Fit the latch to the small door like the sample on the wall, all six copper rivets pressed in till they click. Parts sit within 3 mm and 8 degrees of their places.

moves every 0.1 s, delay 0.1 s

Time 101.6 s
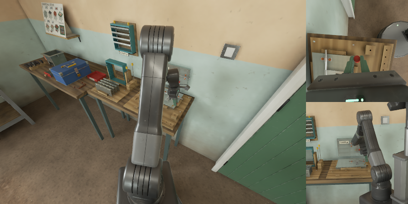C543 R545653413514599500461505408019e507532352

R501500526513504529500
R501502526513504529500
R500505526513504529500
R501512526513504529500
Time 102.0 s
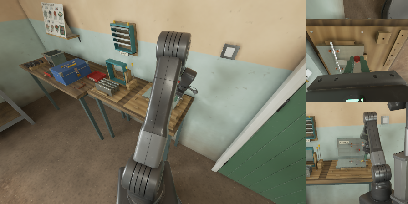C543 R546654426468592521453504412019e524539355

R501519524513504528500
R501523518510503523500
R500523512507502517500
R499517505504502509500
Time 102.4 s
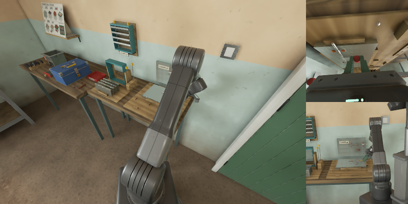C543 R547662435443575535448501414019e536550361

R499511501501501503500
hold
hold
R499499498
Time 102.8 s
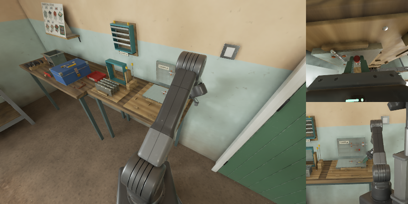C543 R547666436440571537447500415019e540556363

hold
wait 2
R498500499
R497501499
R494500501
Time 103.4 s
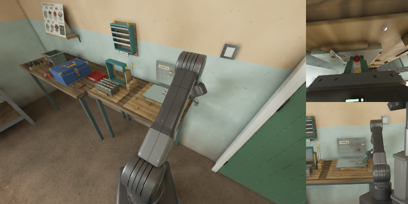C543 R546667436440571537447500415019e540556363

R491499504
R488499506
R487499507
R487499507
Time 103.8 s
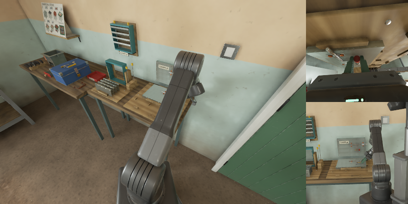C543 R543667438440571537447500415019e538556364

R489499506
R492499504
R495498502
hold
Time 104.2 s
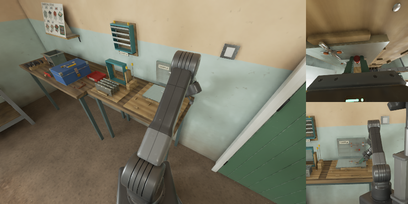C543 R539667440440571537447500415019e536556366

R499499499
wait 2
R499501499
R499503499500500500513
hold
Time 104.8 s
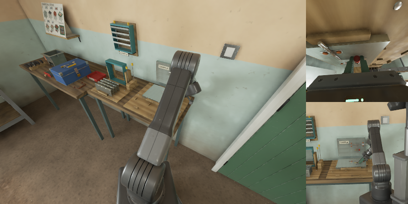C543 R538667440440571537447500415019e536557366

hold
hold
hold
R499501499
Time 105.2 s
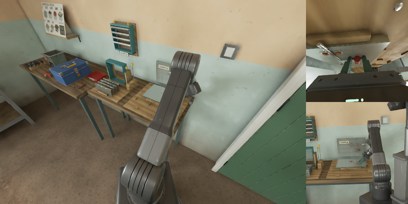C543 R538667441440571537447500415031e536557366

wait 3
R501495497
R504488496
R505474493
R504463490500500500540
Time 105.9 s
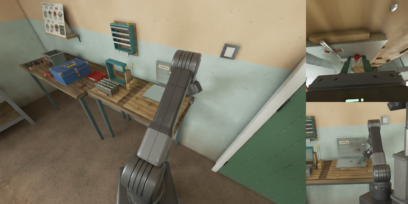C543 R540662439440571537447500415032e535554363

R499455488500500500540
R495456488500500500540
R494466491500500500540
R496479494500500500540
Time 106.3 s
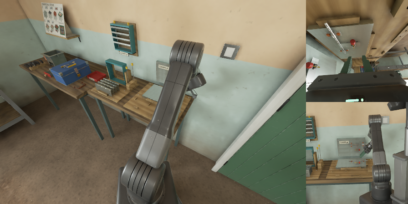C543 R539647435440571537447500415037e533544357

R498490497500499500540
R499497499500499500540
R499499499
hold
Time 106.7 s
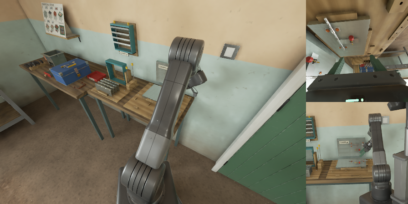C543 R539643434440571537448500415090e531541354

hold
hold
hold
hold
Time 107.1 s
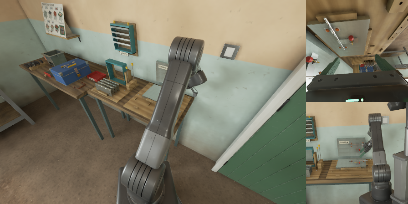C543 R539643434440571537448500415110e531541354

hold
hold
hold
hold
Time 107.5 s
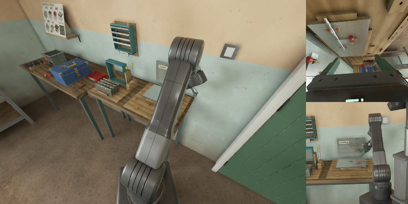C543 R539643434440571537448500415110e531541354

done
